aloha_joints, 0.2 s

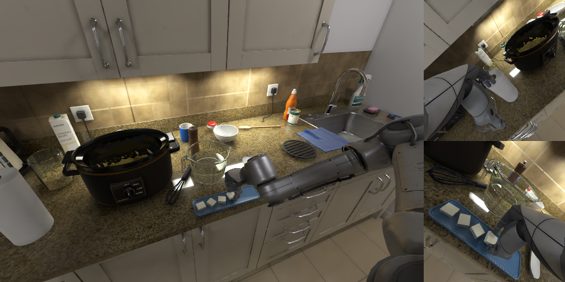R joints 65 80 -97 128 24 -51 92, 568 -300 941, -1 0 -100, 100 4 -1, 13, tips 15 30 134, 16 72 135, 7 47 76, -11 44 68. L joints 110 105 -98 128 89 -56 38, 552 400 1231, 0 0 -100, -98 19 0, 89, tips 10 1 134, 25 -103 135, 7 -104 135, -11 -104 131. Torso joints 777. Base. Camera 138 -34 1497, 78 -33 -53, -38 -92 0
[1.920, 1.826, -1.712, 2.236, 1.552, -0.982, 0.665, 0.86, 0.010, 0.001, 0.134, 0.025, -0.103, 0.135, 0.007, -0.104, 0.135, -0.011, -0.104, 0.131, 1.133, 1.388, -1.689, 2.242, 0.427, -0.894, 1.601, 0.13, 0.015, 0.030, 0.134, 0.016, 0.072, 0.135, 0.007, 0.047, 0.076, -0.011, 0.044, 0.068, 0.777, 0.000, 0.000, 0.000]

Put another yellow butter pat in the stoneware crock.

[1.920, 1.826, -1.712, 2.237, 1.552, -0.982, 0.665, 0.85, 0.010, 0.001, 0.134, 0.025, -0.103, 0.135, 0.007, -0.104, 0.135, -0.011, -0.104, 0.131, 1.164, 1.410, -1.679, 2.268, 0.474, -0.906, 1.577, 0.11, 0.015, 0.032, 0.133, 0.016, 0.071, 0.134, 0.007, 0.047, 0.077, -0.011, 0.044, 0.068, 0.777, 0.000, 0.000, 0.000]
